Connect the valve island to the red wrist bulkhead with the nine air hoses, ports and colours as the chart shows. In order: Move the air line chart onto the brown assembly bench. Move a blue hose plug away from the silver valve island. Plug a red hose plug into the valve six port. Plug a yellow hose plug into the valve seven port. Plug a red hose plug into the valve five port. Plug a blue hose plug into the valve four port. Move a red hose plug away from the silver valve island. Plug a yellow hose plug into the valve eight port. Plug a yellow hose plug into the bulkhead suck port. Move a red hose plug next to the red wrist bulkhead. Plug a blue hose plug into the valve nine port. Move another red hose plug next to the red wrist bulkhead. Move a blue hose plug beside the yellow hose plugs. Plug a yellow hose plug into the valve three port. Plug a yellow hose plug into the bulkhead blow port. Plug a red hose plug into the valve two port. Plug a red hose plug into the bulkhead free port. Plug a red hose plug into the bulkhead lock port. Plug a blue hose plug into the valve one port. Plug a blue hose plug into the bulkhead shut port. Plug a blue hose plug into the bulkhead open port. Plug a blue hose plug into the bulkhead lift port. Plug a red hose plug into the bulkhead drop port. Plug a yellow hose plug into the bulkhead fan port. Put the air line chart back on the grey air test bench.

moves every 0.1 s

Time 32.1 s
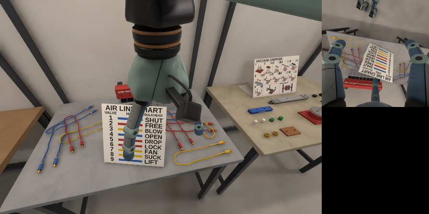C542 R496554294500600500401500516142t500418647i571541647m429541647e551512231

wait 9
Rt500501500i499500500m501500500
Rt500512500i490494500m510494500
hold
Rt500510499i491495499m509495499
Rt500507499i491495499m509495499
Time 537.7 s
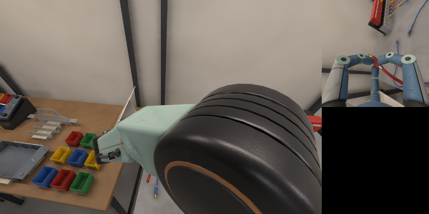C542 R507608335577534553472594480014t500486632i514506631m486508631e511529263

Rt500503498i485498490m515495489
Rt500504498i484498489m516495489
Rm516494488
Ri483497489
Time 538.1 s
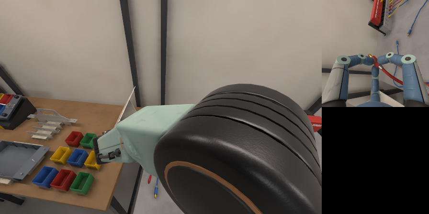C542 R507608335577534553472594480013t500487631i514506631m486508631e511529263

Ri484498489m516495489
Rt500502500m515495489
Rt500501500
R500499501
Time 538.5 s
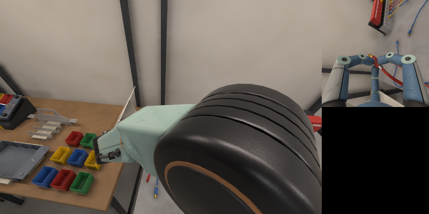C542 R507608335577534553472594480013t500488631i514506631m486508631e511529263

R501496507i484499490m515495490
R503491515501500499500
R506485523503499497500t500500501
R507481528503499497500i485499490
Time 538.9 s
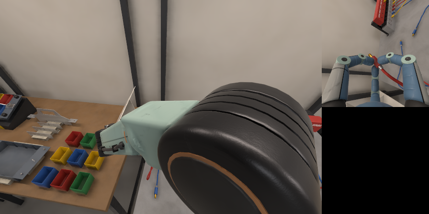C542 R508605339578533554473595481013t500488631i514506631m486508632e512529265

R508479528503499496500m515496490
R509479526503499496500m514496490
R508482521503499497500
R506487515502499497500
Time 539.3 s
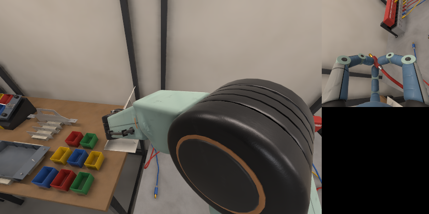C542 R512595352579526556479597485013t500488631i513507631m486508632e514529268

R503494507t500500501i486498491
hold
R500500500
hold
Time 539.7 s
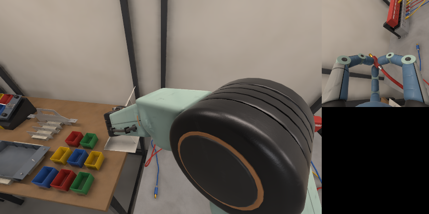C542 R513593354579524557481597486013t500487632i514507631m486508632e515530268

Rt500499500i487499491
Ri487499492m513497491
hold
Rt500501500i486498491m514496490
